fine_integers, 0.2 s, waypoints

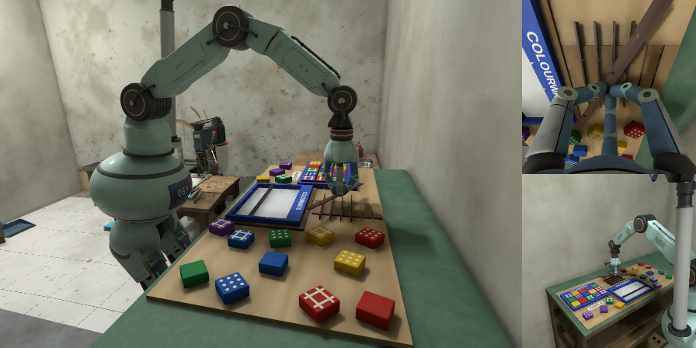R 591 -45 68, -1 0 -100, 85 -52 0, 5, tips 0 -13 145, 7 7 143, -6 7 143. Base. Camera 597 -852 366, -27 92 -29, 96 26 -5
59117,-4485,6758,27417,15331,-117,528,0,-1332,14543,673,674,14296,-612,672,14322,0,0,0

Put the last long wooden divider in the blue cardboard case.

55339,-4728,6758,28767,12635,-117,0,0,-565,14181,250,162,13996,-179,98,14010,-6,11,0
